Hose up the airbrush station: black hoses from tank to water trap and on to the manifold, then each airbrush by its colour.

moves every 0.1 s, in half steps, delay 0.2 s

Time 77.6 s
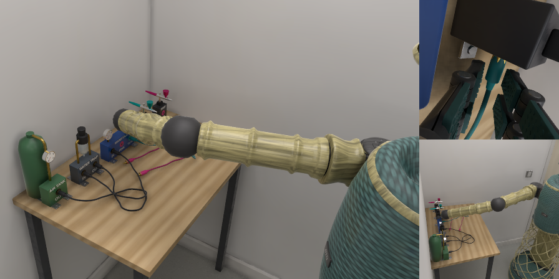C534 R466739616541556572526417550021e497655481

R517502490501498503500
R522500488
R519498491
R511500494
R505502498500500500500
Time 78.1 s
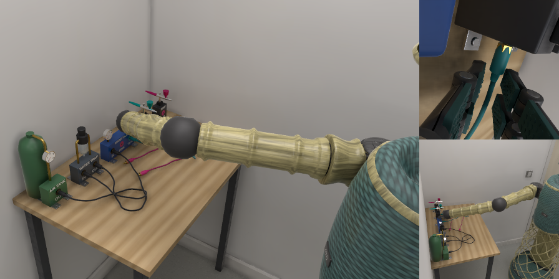C534 R469739614539557573527418550020e497653477

hold
hold
hold
R500498500500500500480
hold
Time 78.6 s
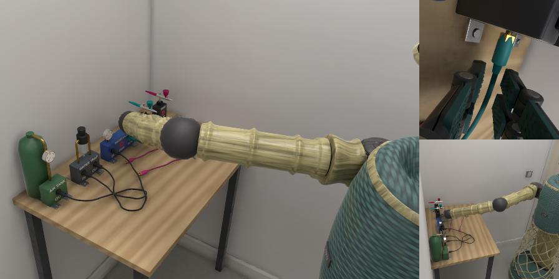C534 R470739614539557573527417550020e497653476

hold
hold
hold
hold
R496500500e497506497
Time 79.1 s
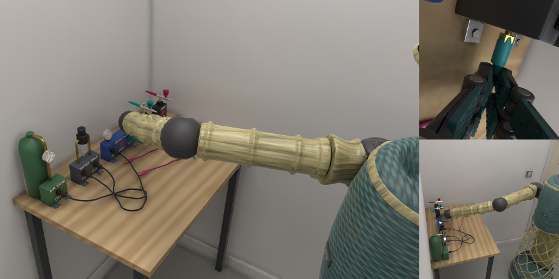C534 R470739614539557573527417550006e497653476

R485498505502498501500e499514502
R478498510496496505500
R475498513484494513500
R474498515477494519500
R475496518476494522500
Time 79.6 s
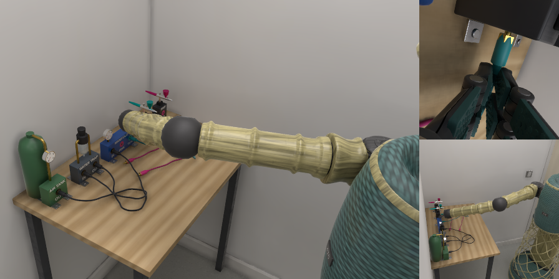C534 R470739614539559571528419552006e497653478

R472496516476494522500
R472494514475498518500
R470494514479498513500
R474496515491496511500
R480498511
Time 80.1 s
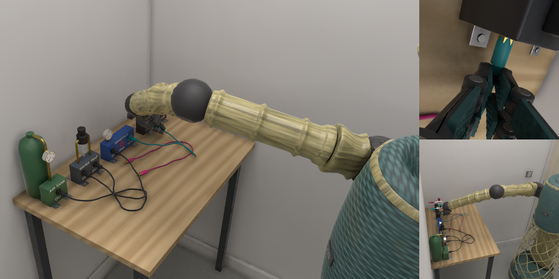C534 R470739615530579553537439570007e501634493

R487498505504496506500
R490498502503498503500
hold
R490498502
hold
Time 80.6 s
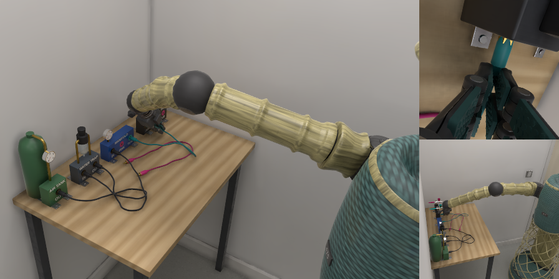C534 R470739615528581551539442572006e502629496

hold
R492498503501498503517
hold
R492498503
hold
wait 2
